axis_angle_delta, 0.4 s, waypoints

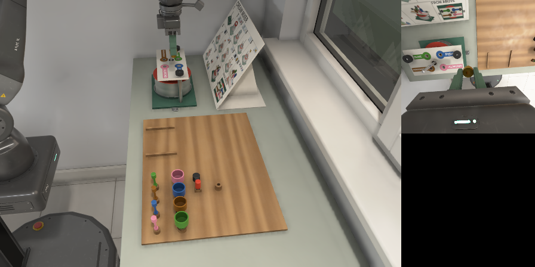R 580 254 253, 0 -1 -100, -1 -100 1, 25. Base. Camera 541 -761 773, 10 74 -66, 99 -12 0

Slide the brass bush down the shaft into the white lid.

position: 1.7 13.5 1.3; rotation: 0.93 -0.24 0.26 0.2; gripper: 0.0
base: 0.0 0.0 0.0
